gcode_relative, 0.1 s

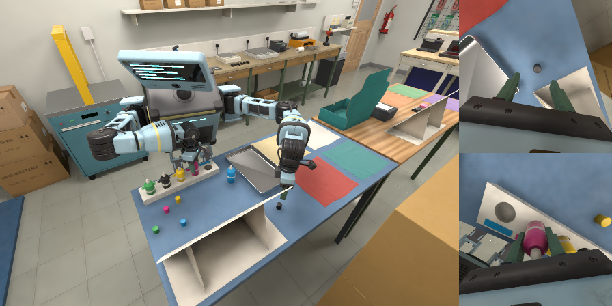R 348 -18 66, -1 -1 -100, 86 -51 0, 39. L 629 298 108, 0 0 -100, 87 -49 0, 60. Base. Camera 1089 -61 740, -75 22 -63, 29 96 -1

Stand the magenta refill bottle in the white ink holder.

T1 G91 G1 X0.0 Y-0.1 Z-1.9 A0.0 B0.0 C0.0 S33.3
